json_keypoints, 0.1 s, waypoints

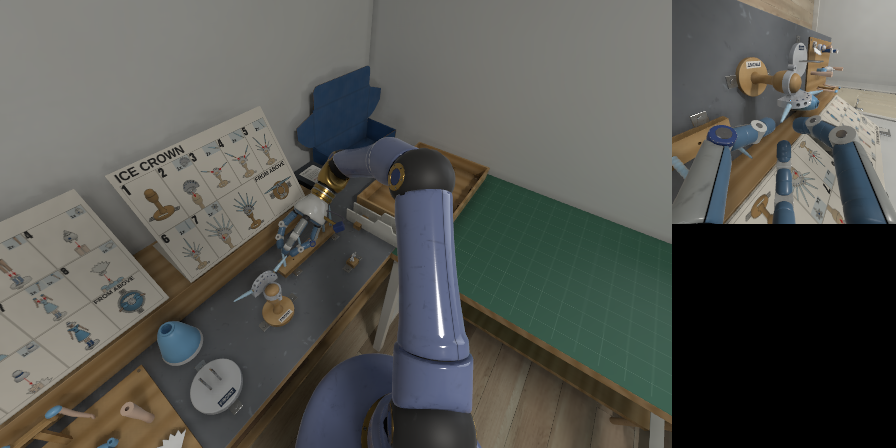R 489 164 153, -49 66 -57, 9 69 72, 24, tips 0 -20 147, 18 10 147, -17 10 147. Base. Camera 18 135 725, 67 -14 -73, -20 -98 0
{"arm": {"points": [548.5, 85.2, 221.4, 487.1, 148.9, 137.4, 491.2, 179.4, 169.3], "thumb": [0.0, -20.2, 146.6], "index": [17.7, 9.9, 146.5], "middle": [-17.4, 9.9, 146.9]}, "base": [0.0, 0.0, 0.000]}

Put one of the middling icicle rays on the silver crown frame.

{"arm": {"points": [572.5, 85.1, 259.4, 523.0, 130.7, 157.6, 522.7, 166.8, 183.7], "thumb": [0.0, -20.3, 146.5], "index": [18.1, 10.0, 146.5]}}
